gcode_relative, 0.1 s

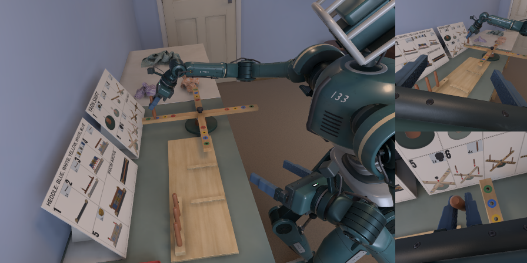R 673 -422 179, 64 -1 -77, -1 -100 0, 14. L 337 208 309, 54 -84 -7, -82 -51 -25, 110. Base. Camera 519 696 786, -3 -82 -57, -99 9 -8

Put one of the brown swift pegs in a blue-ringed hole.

T1 G91 G1 X0.4 Y-5.7 Z-6.7 A-0.2 B-0.1 C-0.2 S0.5
